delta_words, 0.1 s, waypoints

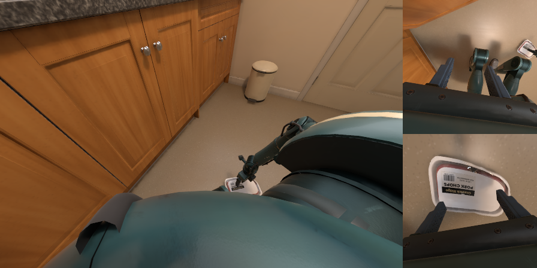R 261 810 331, 1 100 -2, 84 0 55, 96. L -355 126 34, 0 100 1, 88 0 48, 59. Base. Head -29 49. Camera 933, 0 75 66, 100 0 0

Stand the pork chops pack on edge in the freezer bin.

R right 5 down 11 near 2 tipaway 1 cw 2 tipleft 1 L right 0 tipaway 0 B500500500 E503499
